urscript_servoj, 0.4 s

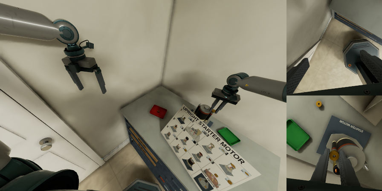R joints 94 49 -107 84 -86 76 56, 667 -384 1067, 0 0 -100, 37 93 0, 23. L joints -23 128 27 121 120 -73 42, 469 371 1290, 0 0 -100, 0 -100 0, 128. Torso joints 881. Base. Camera 136 18 1612, 72 16 -68, 21 -98 0
servoj([1.6358, 0.8545, -1.8673, 1.4690, -1.5017, 1.3304, 0.9749]) # right
rq_move(210) # right
servoj([-0.4052, 2.2265, 0.4760, 2.1033, 2.0907, -1.2657, 0.7398]) # left
rq_move(0) # left
set_torso([0.881])
set_base([0.000, 0.000, 0.0000])

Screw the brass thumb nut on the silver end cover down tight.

servoj([1.6574, 0.8507, -1.8939, 1.4645, -1.4812, 1.3192, 2.0668]) # right
rq_move(255) # right
servoj([-0.4002, 2.2279, 0.4786, 2.0988, 2.0974, -1.2723, 0.7362]) # left
set_torso([0.877])
set_base([0.000, 0.000, 0.0002])
